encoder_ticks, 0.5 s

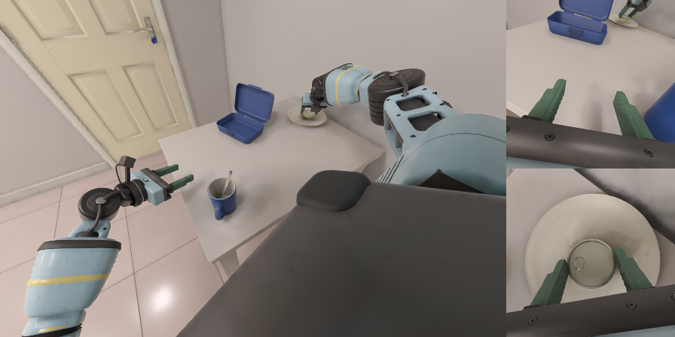R joints -55 112 59 41 -83 42 28, 539 -815 48, 34 -42 -84, -77 -64 1, 62. L joints 79 0 -44 68 -96 51 -55, 602 -151 74, 13 -94 -32, -99 -14 0, 65. Torso joints 328. Camera 194 -57 478, 47 -49 -74, -72 -70 0
1426,3324,2714,2511,1108,2530,2368,62,2947,2050,1548,2817,956,2631,1424,65,328

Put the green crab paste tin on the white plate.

1383,3358,2676,2457,1203,2490,2325,58,2946,2049,1548,2814,958,2631,1420,65,329
